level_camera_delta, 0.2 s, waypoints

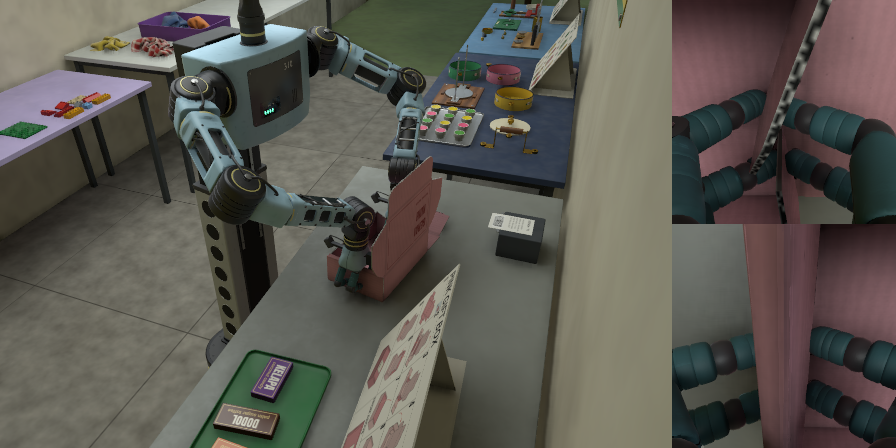R 24 909 1035, -2 100 -3, 55 3 83, 13, tips 19 -10 105, 19 19 110, -19 19 110, -19 -10 105. L 154 901 1230, 0 100 0, 57 0 82, 0, tips 19 -3 121, 19 -17 127, -19 -7 117, -19 7 117. Base. Camera 919, -2 57 82, 100 3 0

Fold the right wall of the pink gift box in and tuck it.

R500502500500500500487t500502499i500490492m500491493r500504499 L500502500500500500500t500490493i500514495m500507497r500493497 B500500500
